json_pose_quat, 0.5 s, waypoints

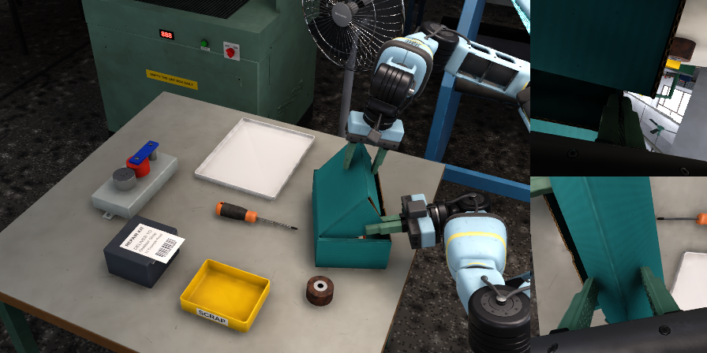R 570 -27 176, 17 0 -98, 98 0 17, 53. L 550 103 114, 98 5 -20, -6 100 -3, 3. Base. Camera 725 963 948, 4 -77 -64, -100 -6 1
{"right": {"position": [0.570, -0.027, 0.176], "rotation": [0.063, 0.706, 0.703, 0.060], "gripper": 0.053}, "left": {"position": [0.550, 0.103, 0.114], "rotation": [0.631, -0.033, 0.775, 0.007], "gripper": 0.003}, "base": [0.000, 0.000, 0.000]}

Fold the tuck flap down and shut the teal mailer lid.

{"right": {"position": [0.570, -0.027, 0.174], "rotation": [0.062, 0.708, 0.701, 0.059], "gripper": 0.052}, "left": {"position": [0.537, 0.102, 0.117], "rotation": [0.632, -0.034, 0.774, 0.001], "gripper": 0.020}}
